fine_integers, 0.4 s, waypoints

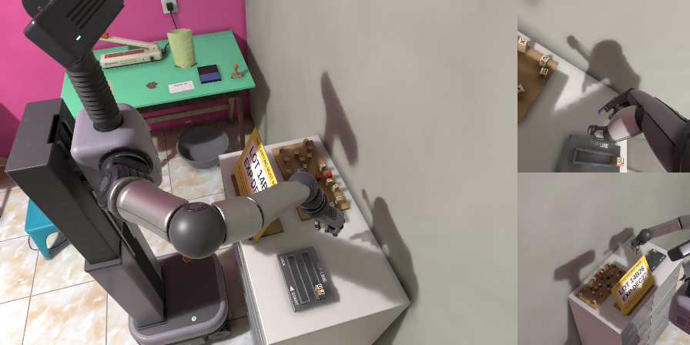R 532 -254 108, -10 6 -99, 91 -39 -12, 13, tips 13 22 105, 13 58 106, 5 36 62, -9 34 55. Base. Camera 264 -672 899, 14 63 -76, 97 -23 -2
53199,-25385,10822,-25274,-16748,764,1294,1282,2159,10469,1279,5784,10578,519,3641,6232,-855,3375,5502,0,0,0

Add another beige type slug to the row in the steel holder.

54946,-7492,10973,-28156,-9823,648,1304,1281,2189,10471,1237,5805,10568,513,3651,6210,-857,3374,5512,-24,-1,1
